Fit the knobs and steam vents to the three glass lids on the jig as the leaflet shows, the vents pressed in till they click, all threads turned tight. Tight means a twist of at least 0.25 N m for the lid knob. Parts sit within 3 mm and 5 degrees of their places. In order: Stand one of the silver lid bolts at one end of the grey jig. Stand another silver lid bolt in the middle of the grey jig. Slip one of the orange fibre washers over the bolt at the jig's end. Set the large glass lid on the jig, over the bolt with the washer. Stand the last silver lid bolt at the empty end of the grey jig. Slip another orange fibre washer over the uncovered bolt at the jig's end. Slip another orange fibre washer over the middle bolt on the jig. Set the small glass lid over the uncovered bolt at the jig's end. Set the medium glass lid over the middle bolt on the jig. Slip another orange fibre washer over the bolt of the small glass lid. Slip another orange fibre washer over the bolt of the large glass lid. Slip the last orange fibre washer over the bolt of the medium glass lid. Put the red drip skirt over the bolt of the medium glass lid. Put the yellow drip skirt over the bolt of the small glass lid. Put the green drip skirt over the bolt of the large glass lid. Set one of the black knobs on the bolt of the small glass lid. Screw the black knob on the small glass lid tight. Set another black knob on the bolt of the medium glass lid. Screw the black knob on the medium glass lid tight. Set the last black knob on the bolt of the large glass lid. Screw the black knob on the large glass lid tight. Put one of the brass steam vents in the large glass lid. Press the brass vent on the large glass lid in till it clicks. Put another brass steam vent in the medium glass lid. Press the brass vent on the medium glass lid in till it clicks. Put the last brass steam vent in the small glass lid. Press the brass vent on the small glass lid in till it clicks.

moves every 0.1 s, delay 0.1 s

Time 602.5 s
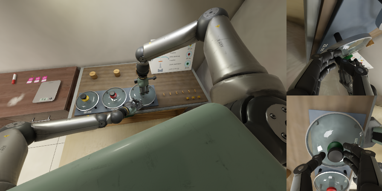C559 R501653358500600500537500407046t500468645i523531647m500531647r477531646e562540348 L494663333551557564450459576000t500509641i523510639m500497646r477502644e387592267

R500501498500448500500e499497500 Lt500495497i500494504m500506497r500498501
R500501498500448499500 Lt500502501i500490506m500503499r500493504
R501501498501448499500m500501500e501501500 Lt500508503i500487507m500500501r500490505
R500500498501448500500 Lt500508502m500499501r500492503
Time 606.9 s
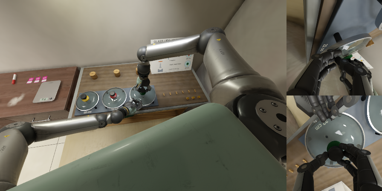C559 R503654357499600501414499551035t500477644i523521646m500530647r477514644e570555347 L494663333551557564450459576000t500511642i523509639m500495646r477500645e388593266

R500501499499548500500t500517493i500490497m500481495r500499499e499505500 Lt500486493i500495503m500508496r500507496
R500501500500528500500t500518493 Lt500478488i500499501m500513494r500511494
Lt500482490i500498502m500511495r500509495
Rt500520492i500489497m500481495 Lt500491496i500495504m500508497r500502499
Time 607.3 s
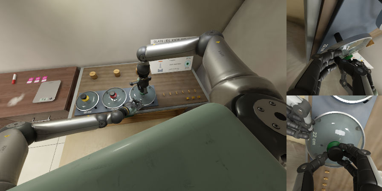C559 R502654356500600500463499593036t500476644i523521646m500530647r477513644e570557347 L494663333551557564450459576000t500508640i523510639m500496646r477504643e388592267

R501500500500500500500m500480495r500498499 Lt500499499i500492505m500505498r500495502
Lt500505502i500489507m500501500r500491505
Lt500508503i500487507m500499501r500491505
Rt500514496i500493498m500487497r500499500 Lr500494503
